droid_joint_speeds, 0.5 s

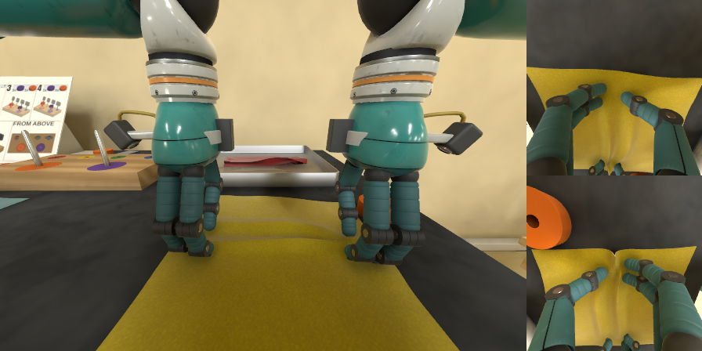R joints 93 58 -68 130 84 -90 -85, 361 -109 15, -2 1 -100, -100 4 2, 21, tips 0 -18 143, 12 21 145, -12 19 145. L joints 100 52 -74 125 -95 88 92, 373 74 16, -1 1 -100, 100 -6 -1, 22, tips 0 18 142, 12 -18 145, -12 -24 145. Torso joints 405. Base. Head 0 20. Camera 191 0 154, 94 0 -34, 0 -100 0

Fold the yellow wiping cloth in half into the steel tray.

[0.01, 0.00, 0.01, 0.00, 0.02, -0.01, 0.00, 0.84, 0.000, 0.000, 0.000, 0.000, 0.000, 0.000, 0.000, 0.000, 0.000, 0.00, 0.00, 0.01, 0.01, 0.02, 0.00, 0.00, 0.64, 0.000, 0.014, 0.004, 0.000, -0.015, 0.003, 0.000, -0.015, 0.005, 0.000, 0.000, 0.000, 0.000, 0.00, 0.00]
